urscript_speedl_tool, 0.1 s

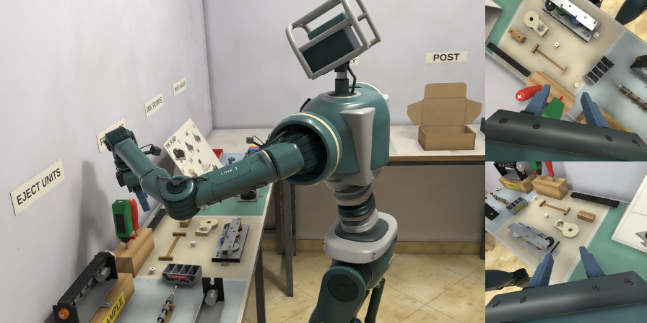R -33 646 1654, -63 64 -43, -56 0 83, 51. L -320 552 1313, 18 96 20, 27 15 -95, 59. Base. Camera 780, -2 32 95, 100 6 0

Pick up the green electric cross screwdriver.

speedl(in_tool([0.000, 0.000, 0.000, 0.00, 0.00, 0.00]), a=5) # right
rq_move(137) # right
speedl(in_tool([-0.102, -0.019, -0.068, -0.30, -0.28, 0.61]), a=5) # left
rq_move(111) # left
set_base([0.000, 0.000, 0.00])
